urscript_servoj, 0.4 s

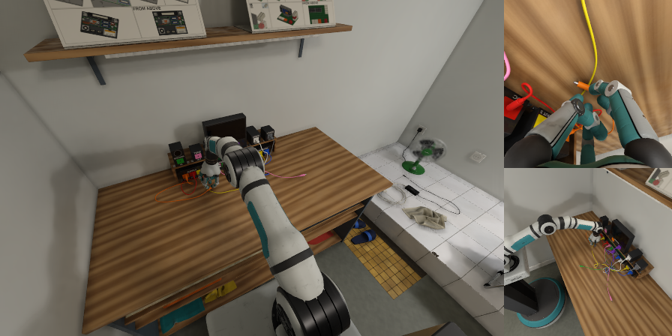R joints -2 65 54 12 62 -102, 766 67 51, -2 19 -98, -13 97 19, 35, tips 0 28 99, 15 -5 146, 14 20 147, -15 19 147, -15 -5 147. Torso joints 683. Base. Camera 20 153 835, 67 -30 -68, -41 -91 0
servoj([-0.0274, 1.1365, 0.9437, 0.2152, 1.0837, -1.7756])
rq_move(198)
set_thumb([0.000, 0.028, 0.099])
set_index([0.015, -0.005, 0.146])
set_middle([0.014, 0.020, 0.147])
set_ring([-0.015, 0.019, 0.147])
set_little([-0.015, -0.005, 0.147])
set_torso([0.683])
set_base([0.000, 0.000, 0.0000])

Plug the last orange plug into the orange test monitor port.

servoj([-0.0666, 1.0480, 1.1140, 0.1411, 0.8899, -0.9903])
set_thumb([0.000, 0.028, 0.100])
set_ring([-0.015, 0.020, 0.147])
set_base([0.000, 0.000, -0.0001])
